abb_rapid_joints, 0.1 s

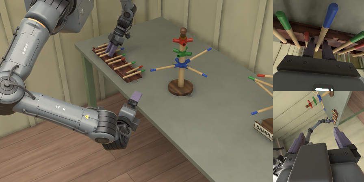R joints -35 72 7 105 -47 57 126, 309 -307 332, 11 98 -18, -33 -14 -93, 94. L joints 33 72 -117 69 -33 31 -50, 24 551 25, -42 -37 -83, 66 -75 0, 27. Torso joints 539. Base. Camera 494 -1316 1156, -13 79 -59, 99 14 -3
T_ROB_R: MoveAbsJ [-34.7,72.3,6.6,105.0,-46.7,56.8,125.6], vmax, fine, tool0;
T_ROB_R: g_MoveTo 94.0;
T_ROB_L: MoveAbsJ [33.4,71.9,-117.3,68.5,-32.6,30.6,-49.7], vmax, fine, tool0;
T_ROB_L: g_MoveTo 26.7;
Set_torso [539.0];
Set_base [0.0,0.0,0.0];

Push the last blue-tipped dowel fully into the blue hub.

T_ROB_L: g_MoveTo 0.0;
